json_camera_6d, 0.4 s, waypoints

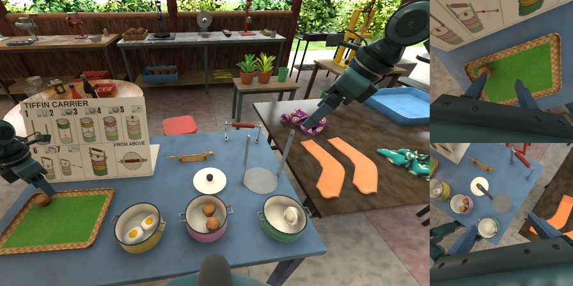R 250 -74 452, -31 55 78, 63 -49 60, 110. L -525 138 566, 1 78 63, 89 29 -36, 61. Base. Head 0 40. Camera 1383, 0 -77 -64
{"right": {"position": [0.250, -0.074, 0.452], "rotation": [-0.713, -0.674, 0.195, 0.630, -0.493, 0.600], "gripper": 0.110}, "left": {"position": [-0.525, 0.138, 0.566], "rotation": [0.463, -0.563, 0.684, 0.886, 0.286, -0.364], "gripper": 0.061}, "base": [0.000, 0.000, 0.000], "head": [0.001, 0.698]}

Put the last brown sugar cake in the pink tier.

{"right": {"position": [0.250, -0.074, 0.452], "rotation": [-0.713, -0.674, 0.195, 0.630, -0.493, 0.600], "gripper": 0.110}, "left": {"position": [-0.572, 0.136, 0.569], "rotation": [0.485, -0.555, 0.676, 0.875, 0.307, -0.376], "gripper": 0.061}, "base": [0.000, 0.000, 0.000], "head": [0.003, 0.698]}
